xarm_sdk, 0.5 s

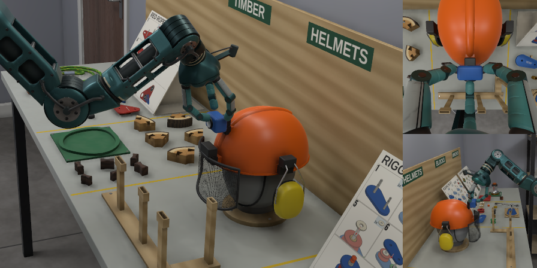R 618 -29 279, 35 2 -94, -41 -90 -18, 46, tips 0 -39 152, 34 20 152, -14 8 150. Base. Camera 90 -1284 806, 34 85 -39, 93 -35 5
arm.set_servo_cartesian([618.0, -28.6, 279.2, -169.3, -17.9, -27.8])
arm.set_gripper_position(265)
arm.move_thumb(0.0, -38.6, 152.0)
arm.move_index(33.9, 19.6, 152.3)
arm.move_middle(-14.0, 8.1, 149.6)
base.move(0.0, 0.0, 0.0)

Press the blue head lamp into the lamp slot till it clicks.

arm.set_servo_cartesian([566.6, -32.5, 325.3, -169.4, -17.7, -27.8])
arm.set_gripper_position(531)
arm.move_thumb(0.0, -57.8, 152.1)
arm.move_index(49.9, 28.8, 152.3)
arm.move_middle(-46.2, 26.7, 152.6)
